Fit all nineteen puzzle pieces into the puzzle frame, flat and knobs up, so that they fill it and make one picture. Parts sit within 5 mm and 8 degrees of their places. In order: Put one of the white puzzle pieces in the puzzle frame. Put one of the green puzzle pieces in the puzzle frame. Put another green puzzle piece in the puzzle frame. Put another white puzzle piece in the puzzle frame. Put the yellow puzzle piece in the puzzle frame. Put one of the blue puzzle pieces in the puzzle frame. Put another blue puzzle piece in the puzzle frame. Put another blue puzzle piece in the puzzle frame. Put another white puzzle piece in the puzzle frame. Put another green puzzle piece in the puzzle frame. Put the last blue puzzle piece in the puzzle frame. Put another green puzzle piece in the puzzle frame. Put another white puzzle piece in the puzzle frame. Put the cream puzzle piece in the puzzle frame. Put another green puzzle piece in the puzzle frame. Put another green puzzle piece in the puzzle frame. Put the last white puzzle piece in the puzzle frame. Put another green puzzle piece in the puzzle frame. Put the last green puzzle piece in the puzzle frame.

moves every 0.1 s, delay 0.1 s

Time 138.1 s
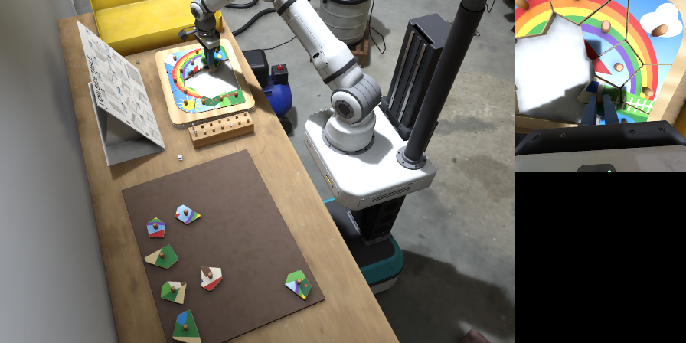C553 R452793605501600500446500584011e506678554

hold
hold
R500501500500500500519
hold
hold
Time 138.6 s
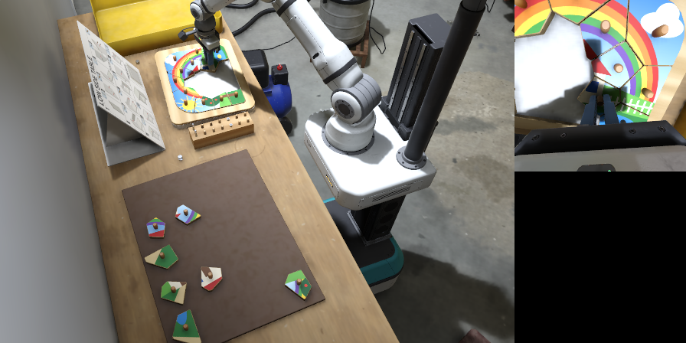C553 R452793605501600500446500584016e506678554

hold
hold
hold
R500496500
R500488500
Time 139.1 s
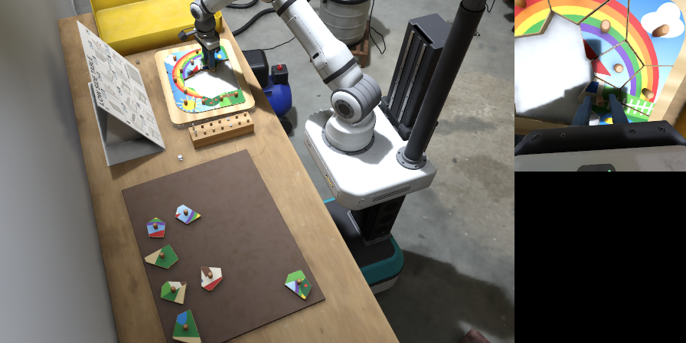C553 R452793605501600500446500584030e506678554

R497483494500502500500
R492483483500505500500
R485486470500508500500
R480492461499511500500
